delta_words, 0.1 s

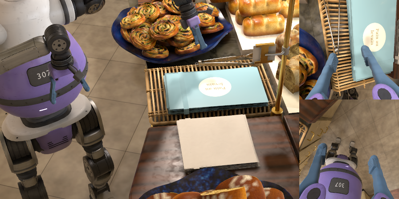R -325 1019 1216, 0 100 0, -89 0 -46, 100. L 129 1182 1691, 32 92 -24, 21 -32 -92, 58. Camera 1324, -4 66 75, 100 7 0

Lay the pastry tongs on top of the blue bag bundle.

R right 0 L right 26 away 8 tipaway 7 cw 4 tipright 3
